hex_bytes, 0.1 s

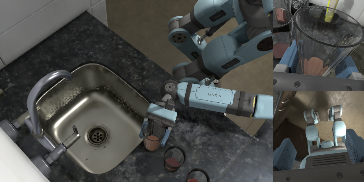R 41 538 1038, 0 100 0, -3 0 100, 94. L 70 911 361, -37 17 -91, -93 0 38, 63. Camera 974, 2 86 51, 100 -2 0

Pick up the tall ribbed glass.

8008008008008008000008A48587F17627F48276FB
